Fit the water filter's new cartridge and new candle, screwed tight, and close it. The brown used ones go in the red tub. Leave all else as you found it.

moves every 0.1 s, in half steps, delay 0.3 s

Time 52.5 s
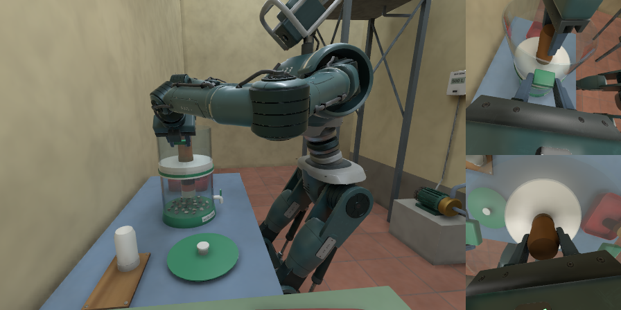C513 R455540460499600501432499573051e476486532 L458533431492565576599500510040e519503340

R500500500498388498500
R500500500498388498500
R500500500498388496500
R500500500498388496500e500502500
R500500500500388498500
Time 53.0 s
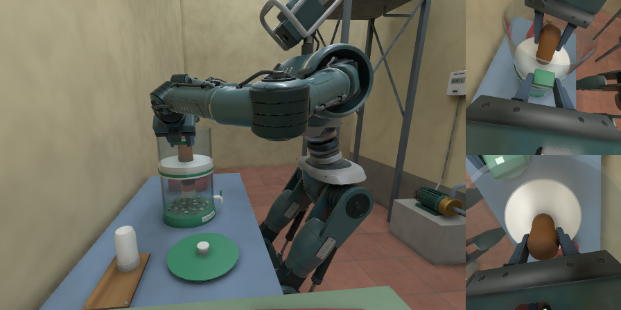C513 R455540460499600500402499480051e476487532 L458533431492564576599500510040e519504340

R500500500500388498500
R500500500500388498500
R500500500500386498500e500500500
R500500500500386498500
R500500500500388498500
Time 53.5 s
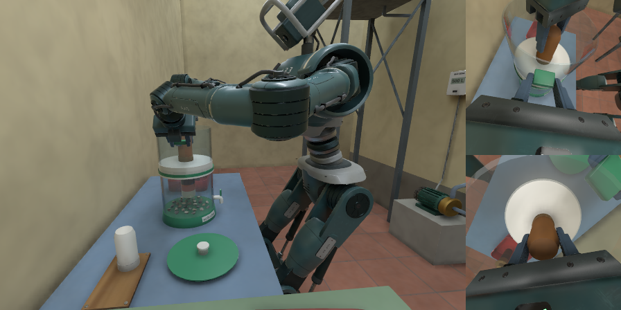C513 R455540460499600500465499406051e476488532 L458533431492564576599500510040e519504340

R500500500500390500500
R500500500500388500500e500498498 Le500502500
R500500500500396500500
R500500500500434500500
R500500500500474500500
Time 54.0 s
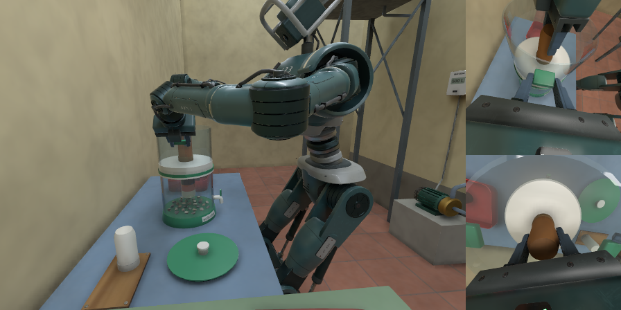C513 R455539460500600500563500422051e476489532 L458533431492564576599500510040e519504340

hold
hold
R500500500500500500512
hold
hold
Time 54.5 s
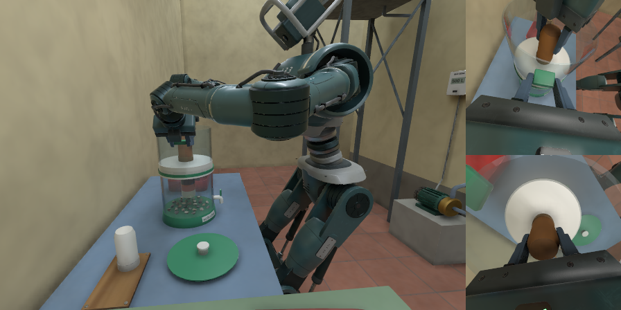C513 R455539460500600500588500453051e476489532 L458533431492564576599500510040e519504340

hold
R500500500500508500500
R500500500500546500500
R500500500500586500500e500496500
R500500500502606500500
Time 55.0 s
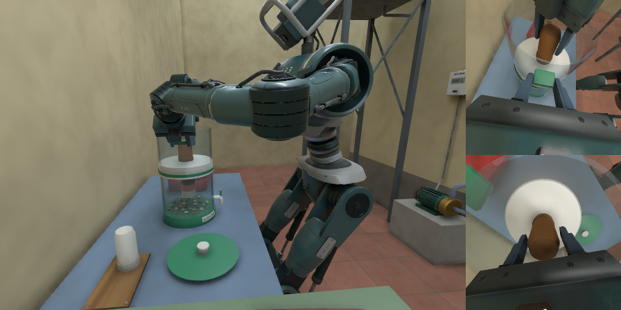C513 R455539460500600500588500452063e476489532 L458533431492564576599500510040e519504340

R500500500502610498500
R500500500500612500500e500498500
R500500500500612500500
R500498500500612500500
R500500500500610500500e500492498
